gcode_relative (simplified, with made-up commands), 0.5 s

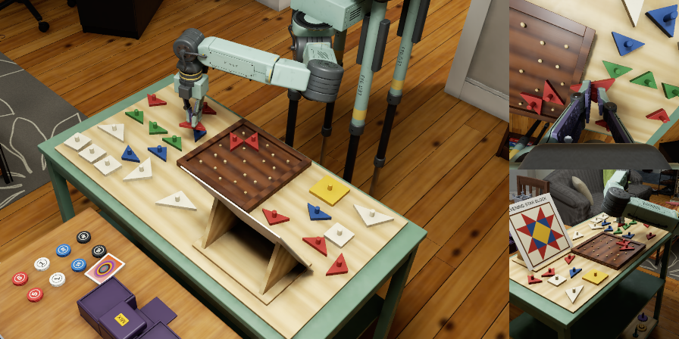R 642 -96 939, 0 -1 -100, 34 -94 1, 10. Base. Camera 1541 945 2038, -54 -48 -69, -68 73 3

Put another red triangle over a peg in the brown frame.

G91 G1 X31.1 Y102.6 Z-8.8 A0.5 B-0.3 C12.5 S6.5
